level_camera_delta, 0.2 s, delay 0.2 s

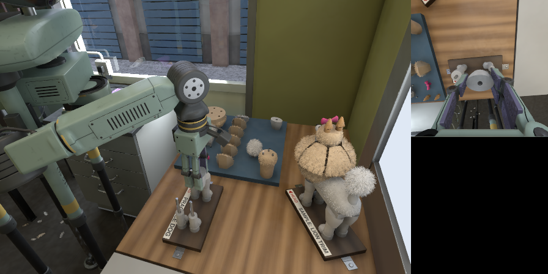R -46 446 474, 1 100 0, -40 1 -92, 47. Base. Camera 631, -4 57 82, 100 7 0

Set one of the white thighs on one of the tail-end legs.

R475512465500489501497
